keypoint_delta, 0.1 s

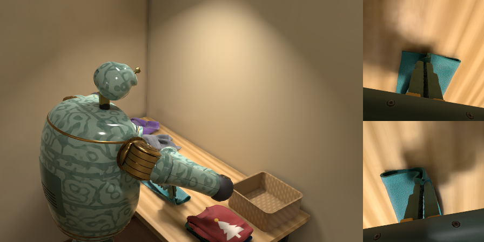R 18 995 1377, 12 99 11, -75 17 -64, 4. L -125 991 1571, 20 97 16, 75 -25 61, 3. Base. Camera 1041, 2 42 91, 100 -6 0

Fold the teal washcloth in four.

R499508499497501498503500503 L496511496508496507515496513 B500500500
